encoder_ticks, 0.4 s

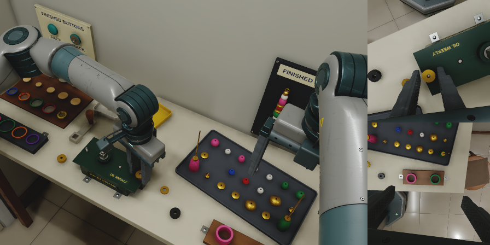R joints 143 58 -115 86 -64 113 -153, 523 -475 292, 0 0 -100, 0 -100 0, 128. L joints 101 -2 -86 93 101 -93 -93, 497 -144 59, 0 0 -100, 13 99 0, 33. Torso joints 559. Camera 136 -456 822, 57 32 -76, 55 -83 7
3676,2703,741,3023,1316,3333,310,128,3192,2031,1070,3104,3193,989,993,33,559

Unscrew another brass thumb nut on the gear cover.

3676,2702,741,3023,1316,3333,310,128,3172,2031,1094,3105,3175,967,576,33,559
